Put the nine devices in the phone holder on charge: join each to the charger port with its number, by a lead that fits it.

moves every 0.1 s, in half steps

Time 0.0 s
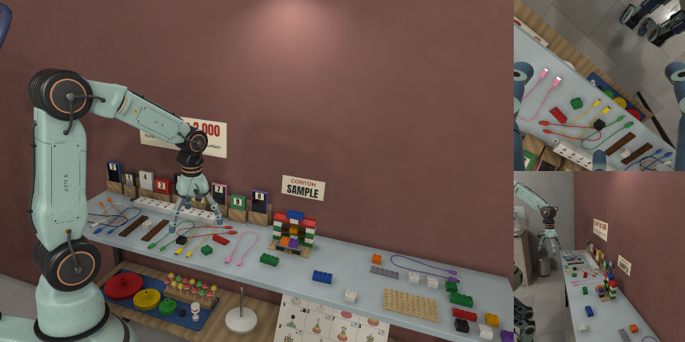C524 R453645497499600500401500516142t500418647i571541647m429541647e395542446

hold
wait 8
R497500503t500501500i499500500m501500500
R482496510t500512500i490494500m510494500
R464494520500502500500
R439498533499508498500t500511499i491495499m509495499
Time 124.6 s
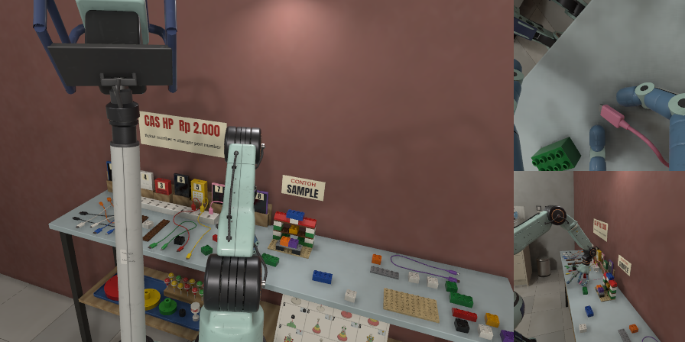C524 R489704529500593464502536593085t500408643i528512638m473513638e490583492

R500500500
R500486500500500500500
R500474502510500500500i496499503m503499503
R499462506525500500500i492497502m507496502
R500458508533500500500i493498503m506497503
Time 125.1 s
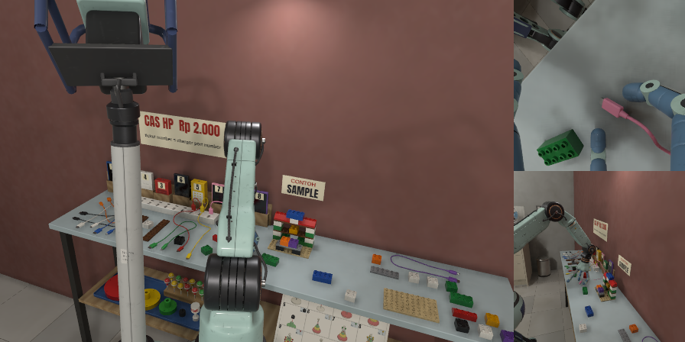C524 R489699530500596472502528596091t500408643i531515642m469516643e490576487

R499460512535500500500i493498503m506498503
R501466515531500499500i496499503
R500470516525500500500i497499502m504499502
R500482510515500499500
R500494502
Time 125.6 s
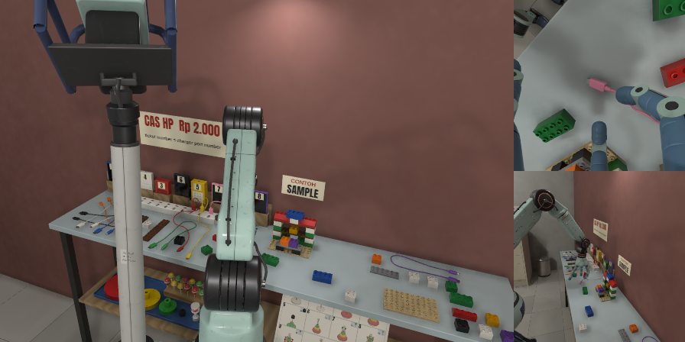C524 R489691534500600496502504600084t500408643i525514646m475514646e490565477

hold
hold
Rt500508502
Rt500521508
Rt500527509
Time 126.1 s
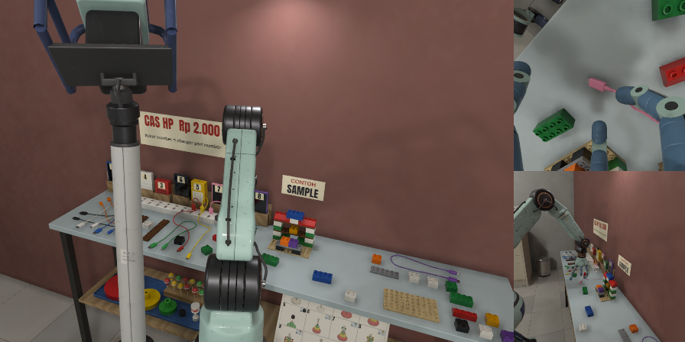C524 R489691534501600497502503600075t500421648i525514646m475514647e490565476

Rt500528507
Rt500528504
Rt500528501
Rt500525499
Rt500519497
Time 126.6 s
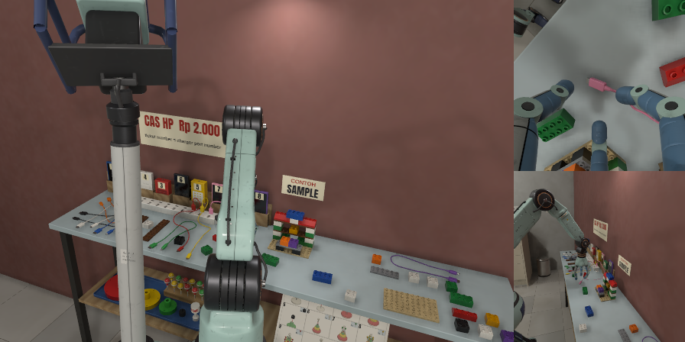C524 R489691534501600497502503600047t500463652i525514646m475514647e490565476

Rt500514496
Rt500511495
hold
hold
R500482500t500491494i503502486m497502486
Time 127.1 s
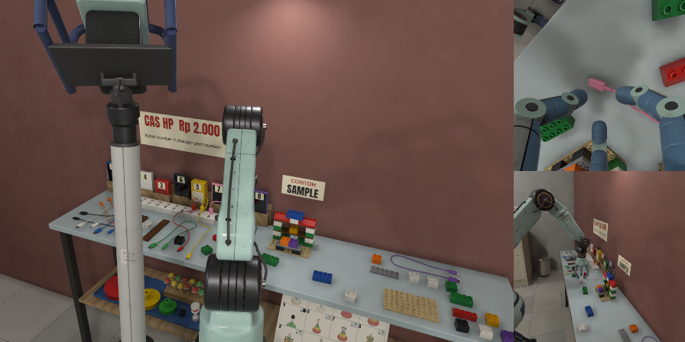C524 R489691534501600497502503600037t500477647i525514646m475514646e490565476

R500468500t500492489
Rt500493486i502502488m497502488
R500502500t500500490i496498496m503498496
R500518502t500503495i493497499m506497499
R500526502t500504499i490495500m510494500
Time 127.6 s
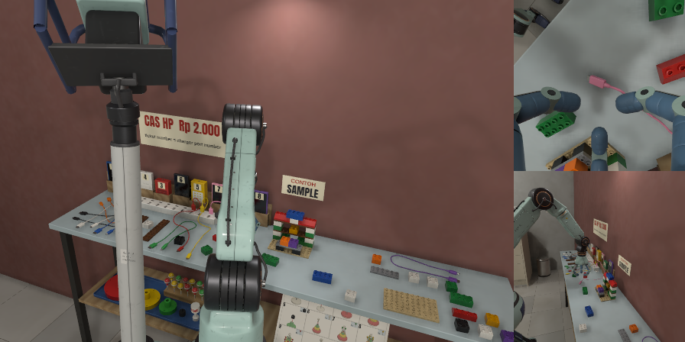C524 R489689534500600497502503600037t500471633i522513633m478513633e490564475

R500520500t500506500i496498500m505497500
Rt500507500i496497500m505497500
hold
Rt500504500
Rt500501500
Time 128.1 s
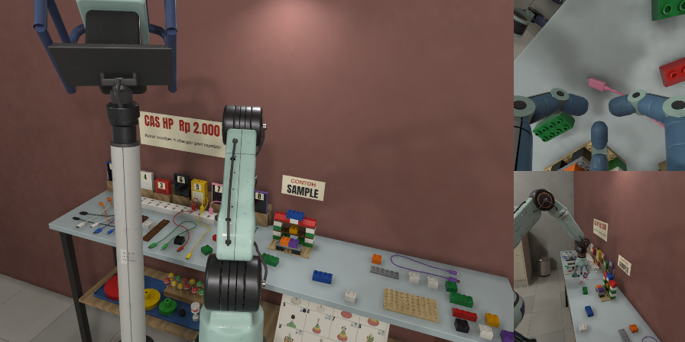C524 R489691534501600497502503600023t500479633i517509633m484510633e490565476

R500510498500494500500t500502498i495497497m504497497
R499534496500484502500t500501499i498499499m501499499
R499550496500482502500t500502500i500501500m499500500
R499550496500486500500t500501501
R499542496
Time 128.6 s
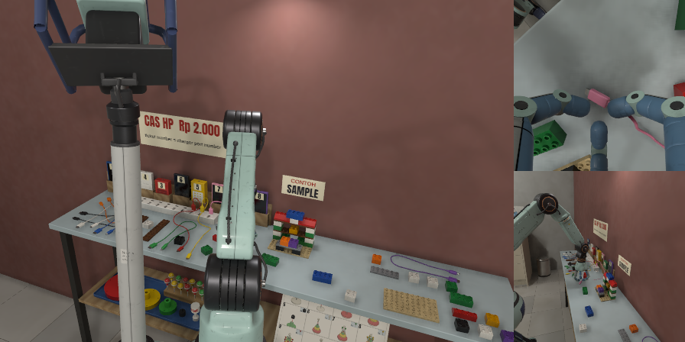C524 R489701533500600496491504599021t500481632i515509632m484509632e490569481

R499532498502498500500
R500520500
hold
R500502500
hold
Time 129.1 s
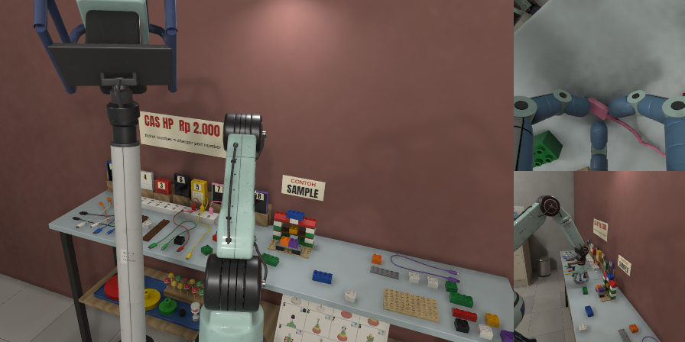C524 R489704533500600497490503599021t500481632i516510632m484509632e490571483

hold
R502504499500510500500
R504510499500520500500
R502512499500516500500
R500510500
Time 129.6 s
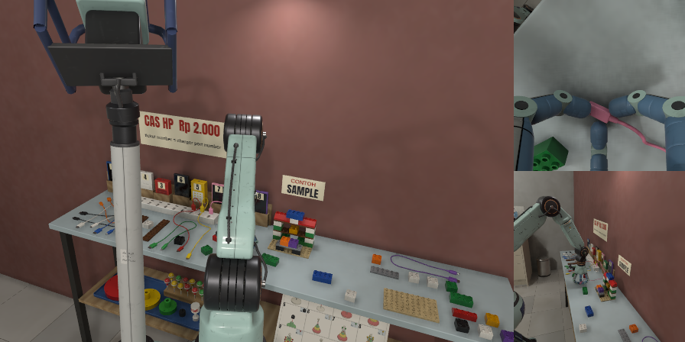C524 R489706533500600497500503600021t500482631i516510632m484509632e490572484

R500510500i500499500
Rt500498503
Rt500496504
Rt500495505
hold
Rt500494506
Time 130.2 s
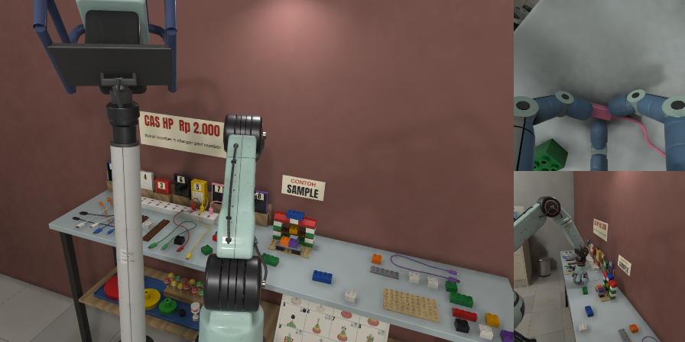C524 R489706533500600497500503600020t500484630i516509632m484509632e490573484

R502498500
R502488500t500493506
R500490498t500494505
Rt500498501
Rt500502498
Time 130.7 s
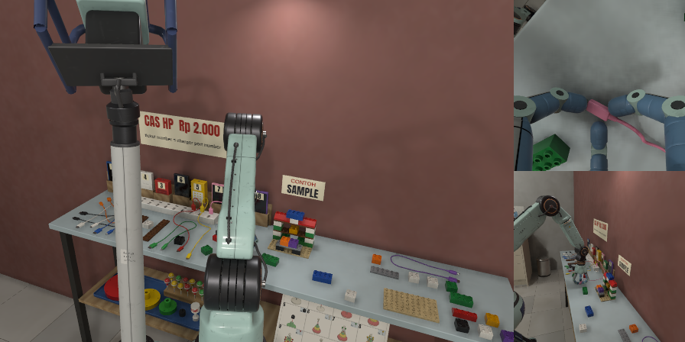C524 R489704532500600497500503600024t500477636i517509632m484509632e490571483

Rt500504497
hold
R501498502500502500500
R503498503500508500500
R505500503500510500500
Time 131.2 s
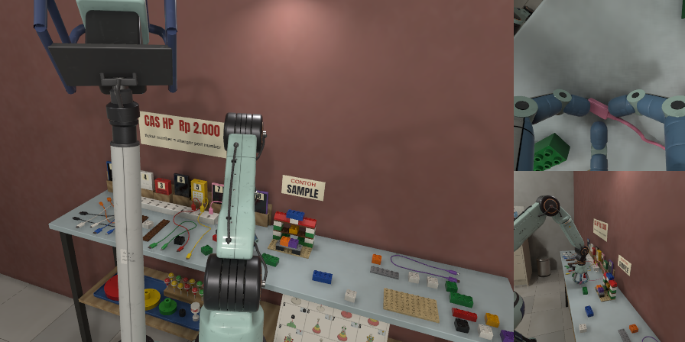C524 R490704533500600497503503600022t500481633i517509632m484509632e490571483

R503504503
R502508500
R500510500
R500510500
hold
